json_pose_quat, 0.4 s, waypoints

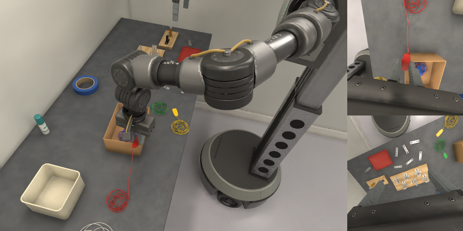R 510 89 332, 0 0 -100, 0 100 0, 110. L 454 598 128, 0 0 -100, 100 0 0, 19. Camera 212 991 790, 20 -62 -76, -93 -37 6
{"right": {"position": [0.510, 0.089, 0.332], "rotation": [0.000, 0.000, -1.000, 0.001], "gripper": 0.110}, "left": {"position": [0.454, 0.598, 0.128], "rotation": [0.002, -0.706, -0.708, -0.001], "gripper": 0.019}}

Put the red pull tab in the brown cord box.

{"left": {"position": [0.534, 0.540, 0.123], "rotation": [0.001, -0.707, -0.708, -0.001], "gripper": 0.000}}
